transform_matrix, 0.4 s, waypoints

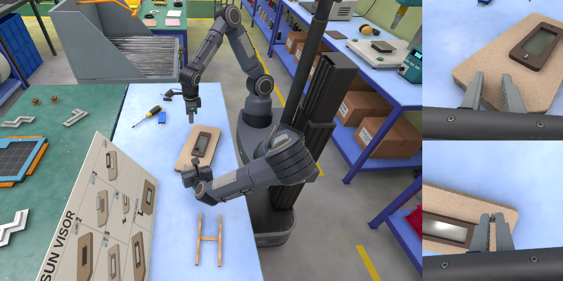R 409 -56 89, 0 -1 -100, 5 -100 1, 7. L 420 183 36, 25 -87 -42, -96 -28 0, 24. Camera 415 802 787, -9 -71 -70, -100 9 4
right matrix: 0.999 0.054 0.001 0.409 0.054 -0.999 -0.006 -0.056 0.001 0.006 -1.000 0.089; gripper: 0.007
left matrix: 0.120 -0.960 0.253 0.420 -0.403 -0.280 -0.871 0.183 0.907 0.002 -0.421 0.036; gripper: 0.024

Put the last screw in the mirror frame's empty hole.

right matrix: 0.694 0.720 0.000 0.351 0.720 -0.694 -0.001 -0.024 0.000 0.000 -1.000 0.076; gripper: 0.000
left matrix: 0.125 -0.960 0.251 0.420 -0.411 -0.281 -0.867 0.183 0.903 0.005 -0.430 0.034
